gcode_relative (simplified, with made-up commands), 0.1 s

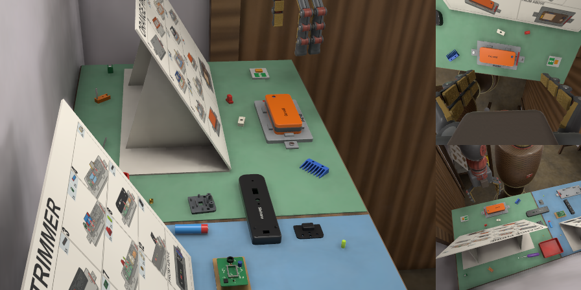R 333 -428 958, 0 0 -100, -4 -100 0, 132. Base. Camera 839 571 1418, -29 -80 -53, -94 33 2

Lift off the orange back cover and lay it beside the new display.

G91 G1 X15.8 Y6.7 Z-1.1 A0.1 B0.0 C-2.6 S132.0
